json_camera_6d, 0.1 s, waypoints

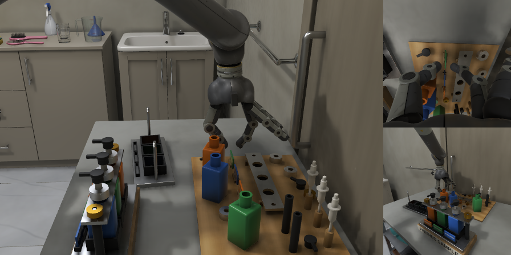R 107 33 1020, 8 90 42, 100 -10 1, 20, tips 0 -26 176, 30 125 157, 0 17 178, -30 125 157. Camera 537, 0 -91 -42
{"arm": {"position": [0.107, 0.033, 1.020], "rotation": [-0.051, -0.417, 0.907, 0.995, -0.098, 0.010], "gripper": 0.020, "thumb": [0.000, -0.026, 0.176], "index": [0.030, 0.125, 0.157], "middle": [0.000, 0.017, 0.178], "ring": [-0.030, 0.125, 0.157]}}

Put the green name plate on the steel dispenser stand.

{"arm": {"position": [0.107, 0.042, 1.022], "rotation": [-0.054, -0.419, 0.906, 0.994, -0.106, 0.011], "gripper": 0.005, "thumb": [0.000, -0.016, 0.173], "index": [0.030, 0.123, 0.158], "middle": [0.000, 0.008, 0.174], "ring": [-0.030, 0.123, 0.158]}}
